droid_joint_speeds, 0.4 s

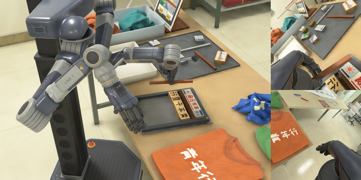R joints 106 70 -53 128 66 -104 38, 302 -440 266, 0 0 -100, 82 -57 0, 96, tips 15 -12 123, 21 106 124, 4 106 125, -13 107 122, -28 104 102. L joints -76 61 69 74 -93 -111 102, 411 34 96, 0 0 -100, 21 -98 0, 7, tips 15 -35 124, 23 -57 126, 6 -57 125, -10 -43 56, -22 -42 51. Torso joints 554. Base. Camera 497 -1331 1063, -15 79 -60, 99 16 -4

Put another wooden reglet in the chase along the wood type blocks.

[0.00, 0.00, -0.01, 0.00, -0.01, 0.00, 0.00, 0.00, 0.000, 0.000, 0.000, 0.000, 0.000, 0.000, 0.000, 0.000, 0.000, 0.000, 0.000, 0.000, 0.000, 0.000, 0.000, -0.49, -0.19, -0.17, 0.15, 0.18, 0.45, -0.85, 1.00, 0.000, 0.000, 0.000, 0.000, 0.000, 0.000, 0.000, 0.000, 0.000, 0.000, 0.000, 0.000, 0.000, 0.000, 0.000, 0.002, 0.000, 0.000, 0.000]
